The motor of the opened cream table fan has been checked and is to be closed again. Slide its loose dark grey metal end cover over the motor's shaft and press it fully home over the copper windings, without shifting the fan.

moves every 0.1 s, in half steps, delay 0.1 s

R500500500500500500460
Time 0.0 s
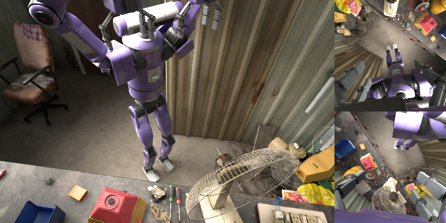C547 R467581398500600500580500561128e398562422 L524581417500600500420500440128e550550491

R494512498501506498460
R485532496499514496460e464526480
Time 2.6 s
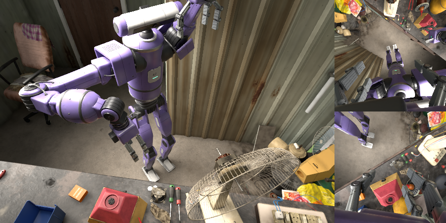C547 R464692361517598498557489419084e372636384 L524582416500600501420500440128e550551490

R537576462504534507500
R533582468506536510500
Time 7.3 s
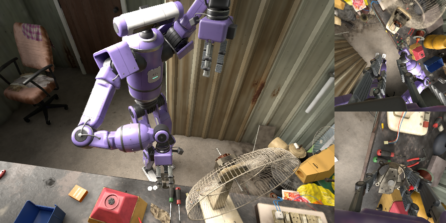C547 R497731349508588454497454411072e408679372 L536602389499599487455488411029e552555479

R542444528466490497500e544492481 L520544449491474504500
R545444526464492495500e555472471 L522544450491474504500
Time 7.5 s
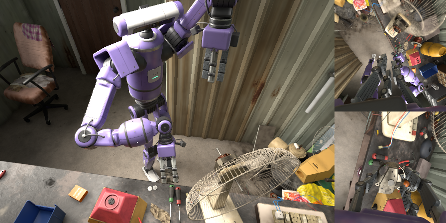C547 R503722352512579440500439421072e414678369 L539608382500598483467483407000e553557475

R545444524464492497500e564462469 L524544448491474502500
R547444525466492497500e581434461 L522544450491476502500
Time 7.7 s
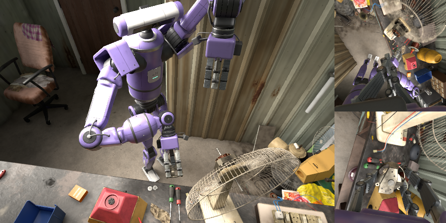C547 R507718354515571432501431428072e417676368 L541612377500598480474481405000e553557473

R547450527468492496500e599396454 L519544453491476502500
R543452524470492496500e614376460 L518544455491476502500
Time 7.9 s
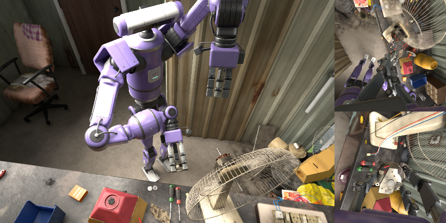C547 R513710358519559421502420440072e432664361 L543618371502597477486478404000e552560468

R543452524469494498500e625380480 L518544455491478502500
R547450525467494500500e632398500 L520548456491476502500
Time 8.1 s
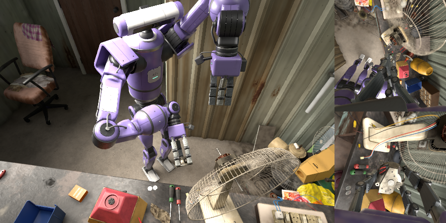C547 R517706360522551417502415448072e438657359 L545621367503597475492475403000e552560467

R546452523468494498500e623418514 L517544459491476502500
R542462521473494499500e629406528 L516542465493480502500
